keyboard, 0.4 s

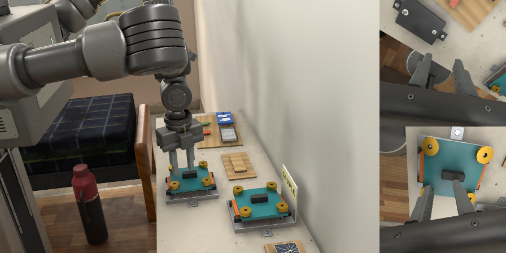R -58 508 795, 0 100 0, 90 0 44, 33. L -83 439 1079, 1 100 0, 45 0 -90, 36. Camera 592, -4 44 90, 100 8 0

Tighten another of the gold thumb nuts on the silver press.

R> d38 f1 w45 q45
